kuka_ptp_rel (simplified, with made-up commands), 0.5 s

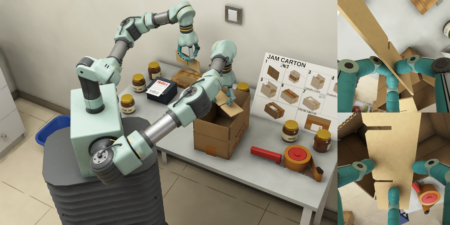R joints 110 -14 -96 46 -110 118 -150, 538 124 244, 1 -2 -100, 98 -18 2, 52, tips 0 -39 144, 32 20 144, -22 13 140. L joints 113 66 -90 94 -123 133 15, 457 413 264, 5 -11 -99, 84 54 -2, 0, tips 0 10 132, 5 -5 132, -5 -5 131. Torso joints 304. Base. Camera 153 -1205 1380, 8 75 -65, 98 -17 -7

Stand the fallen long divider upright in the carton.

R: PTP_REL {A1 -1.20, A2 0.30, A3 -1.12, A4 1.91, A5 0.58, A6 -2.57, A7 -9.52}
R: GRIP(37.0)
L: GRIP(15.7)
